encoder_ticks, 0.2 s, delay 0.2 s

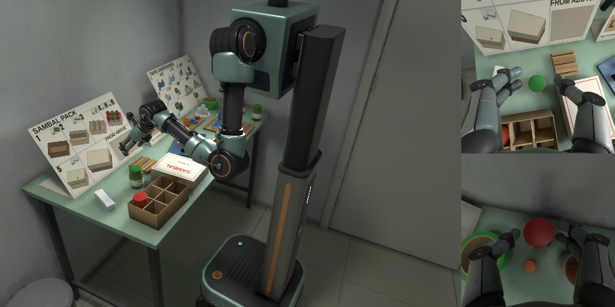R joints 24 27 47 -13 -54 159, 541 -637 86, 22 -61 -76, -94 -34 0, 58, tips 0 -38 145, 12 37 146, -12 37 146. L joints -15 14 123 14 -71 90, 462 261 186, 57 -8 -82, -14 -99 0, 50, tips 0 34 145, 12 -33 147, -12 -33 147. Torso joints 836. Base. Camera -348 1011 847, 39 -75 -54, -87 -49 6
2316,2359,2580,1904,1439,3856,58,0,-38,145,12,37,146,-12,37,146,1875,2206,3442,2206,1237,3069,50,0,34,145,12,-33,147,-12,-33,147,836,0,0,2048

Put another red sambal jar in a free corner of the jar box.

2320,2357,2567,1900,1449,3858,53,0,-33,145,12,32,146,-12,32,146,1874,2206,3442,2206,1237,3069,50,0,34,145,12,-32,147,-12,-34,147,836,0,0,2048
